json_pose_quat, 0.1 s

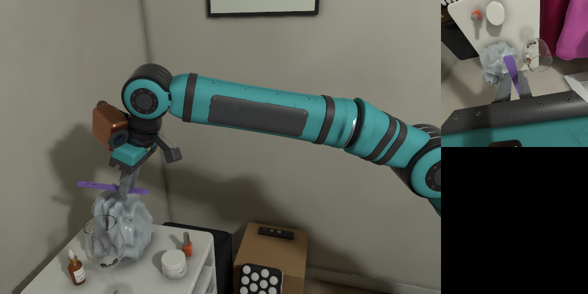R 558 859 262, 26 27 -93, -72 70 0, 16. Camera -80 956 632, 81 -41 -43, -47 -88 -4
{"arm": {"position": [0.558, 0.859, 0.262], "rotation": [0.175, -0.381, 0.905, 0.074], "gripper": 0.016}}

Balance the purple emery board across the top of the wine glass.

{"arm": {"position": [0.549, 0.866, 0.262], "gripper": 0.011}}
